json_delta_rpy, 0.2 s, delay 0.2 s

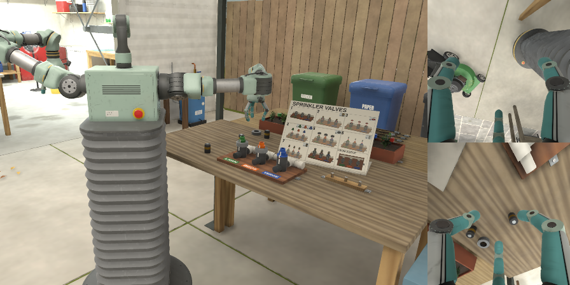R 348 -612 159, 0 0 -100, 43 90 0, 76, tips 0 -46 146, 40 23 147, -40 23 146. L 334 389 312, 0 -1 -100, 0 -100 1, 142, tips 0 82 147, 71 -41 147, -71 -41 147. Base. Camera -1478 -251 644, 94 -7 -32, -7 -100 2

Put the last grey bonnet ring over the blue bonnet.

{"right": {"position": {"x": 0.4, "y": -0.9, "z": -0.9}}, "left": {"position": {"x": 0.5, "y": -1.1, "z": 0.2}}, "base": {"forward": -25.5, "left": -34.1, "turn_left": 6.5}}
